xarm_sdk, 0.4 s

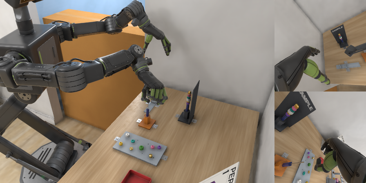R 611 -177 942, -4 -42 -91, 90 -41 15, 19, tips 17 23 107, 17 70 108, 6 44 75, -10 40 66, -21 39 60. L 597 108 1046, 0 0 -100, -100 0 0, 96, tips 15 12 123, 21 -106 124, 4 -106 125, -13 -107 122, -28 -104 102. Base. Camera 660 -936 1515, -12 82 -56, 99 14 -1
right.set_servo_cartesian([610.9, -177.4, 942.0, 170.6, 23.2, 61.6])
right.set_gripper_position(170)
right.move_thumb(16.8, 22.6, 106.7)
right.move_index(16.8, 70.1, 107.9)
right.move_middle(6.4, 43.6, 74.7)
right.move_ring(-10.2, 40.2, 65.6)
right.move_little(-21.4, 39.3, 59.6)
left.set_servo_cartesian([597.0, 107.7, 1045.8, 179.9, 0.0, -90.0])
left.set_gripper_position(850)
left.move_thumb(15.1, 12.0, 123.1)
left.move_index(21.1, -105.7, 124.2)
left.move_middle(4.0, -106.2, 125.3)
left.move_ring(-12.5, -106.9, 121.5)
left.move_little(-28.1, -104.4, 102.2)
base.move(0.0, 0.0, 0.0)

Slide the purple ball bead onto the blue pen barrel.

right.set_servo_cartesian([636.5, -239.0, 880.5, 175.2, 7.7, 44.9])
right.set_gripper_position(162)
right.move_thumb(16.8, 23.6, 106.7)
right.move_index(16.9, 70.4, 107.8)
right.move_middle(6.4, 43.8, 74.8)
right.move_ring(-10.1, 40.1, 66.5)
right.move_little(-21.1, 38.3, 59.1)
left.set_servo_cartesian([597.0, 107.6, 1045.8, 179.8, 0.1, -90.0])
base.move(0.1, 0.0, 0.0)
